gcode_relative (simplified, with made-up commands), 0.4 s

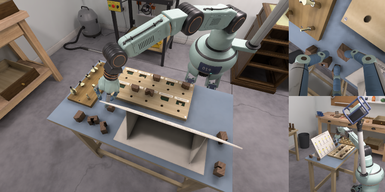R 605 -470 54, 25 -24 -94, 1 97 -25, 43, tips 0 -29 146, 25 15 146, -25 15 146. Base. Camera 912 -146 612, -57 -23 -79, -36 93 -1

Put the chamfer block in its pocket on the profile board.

G91 G1 X-0.2 Y-0.1 Z-9.9 A-0.4 B-0.2 C-0.5 S42.5
